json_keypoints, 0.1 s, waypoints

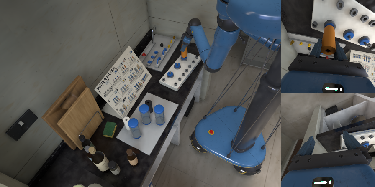R 355 -82 912, 27 13 -95, -43 90 0, 94. L 507 163 918, 23 19 -95, -62 78 0, 41. Base. Camera -513 856 1988, 59 -17 -79, -44 -89 -13
{"right": {"points": [322.8, -97.6, 1027.0, 379.9, -133.4, 912.5, 330.3, -30.7, 912.4]}, "left": {"points": [479.6, 140.1, 1032.1, 488.3, 186.6, 917.6, 526.5, 138.5, 917.4]}, "base": [0.0, 0.0, 0.000]}

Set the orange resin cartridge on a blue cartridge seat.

{"right": {"points": [322.7, -97.4, 1027.3, 379.8, -133.3, 912.8, 330.2, -30.6, 912.7]}, "left": {"points": [479.0, 140.7, 1020.0, 491.3, 182.6, 905.3, 523.5, 142.5, 905.7]}, "base": [0.0, 0.7, -0.001]}
